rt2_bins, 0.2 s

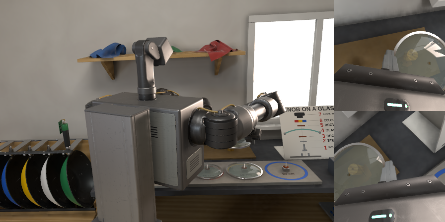R 784 -187 891, 64 0 -77, 1 -100 1, 0. L 776 30 892, 63 4 -77, 4 -100 -2, 0. Base. Camera -729 -557 1497, 82 51 -26, 51 -86 -5

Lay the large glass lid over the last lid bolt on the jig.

0 113 116 128 128 128 120 255 119 116 128 128 128 121 254 128 128 128
